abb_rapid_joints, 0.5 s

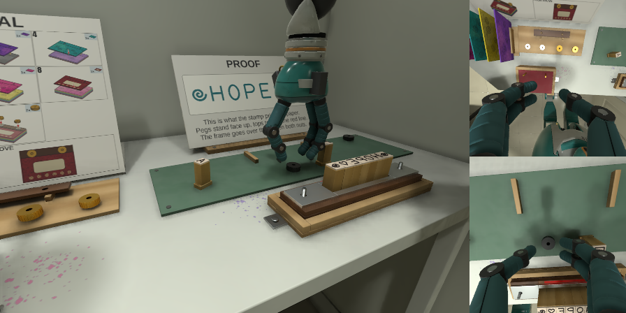R joints 119 78 -113 106 -79 62 -42, 486 -294 844, 0 0 -100, -2 -100 0, 36, tips 0 -27 145, 12 26 146, -12 26 147. L joints 116 64 -62 109 -70 103 -15, 436 137 1057, 0 0 -100, 0 -100 0, 34, tips 0 26 145, 12 -25 146, -12 -25 146. Torso joints 421. Base. Camera 185 -39 990, 84 -39 -38, -42 -91 0
T_ROB_R: MoveAbsJ [119.3,77.8,-113.2,106.1,-78.8,61.7,-42.2], vmax, fine, tool0;
T_ROB_R: g_MoveTo 35.9;
T_ROB_R: Set_thumb [0.0,-26.9,145.3];
T_ROB_R: Set_index [11.5,26.0,146.2];
T_ROB_R: Set_middle [-11.5,26.1,146.5];
T_ROB_L: MoveAbsJ [115.8,64.1,-62.4,109.1,-70.3,102.6,-15.3], vmax, fine, tool0;
T_ROB_L: g_MoveTo 33.7;
T_ROB_L: Set_thumb [0.0,26.2,145.3];
T_ROB_L: Set_index [11.5,-24.6,146.2];
T_ROB_L: Set_middle [-11.5,-24.6,146.2];
Set_torso [420.7];
Set_base [0.0,0.0,0.0];

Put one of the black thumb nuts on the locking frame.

T_ROB_R: MoveAbsJ [116.8,76.6,-113.5,105.4,-80.5,59.3,-41.6], vmax, fine, tool0;
T_ROB_R: g_MoveTo 33.4;
T_ROB_R: Set_thumb [0.0,-25.6,145.3];
T_ROB_R: Set_index [11.5,24.8,146.2];
T_ROB_R: Set_middle [-11.5,24.2,146.0];
T_ROB_L: g_MoveTo 34.2;
T_ROB_L: Set_thumb [0.0,25.6,145.3];
T_ROB_L: Set_index [11.5,-24.9,146.3];
T_ROB_L: Set_middle [-11.5,-24.9,146.3];
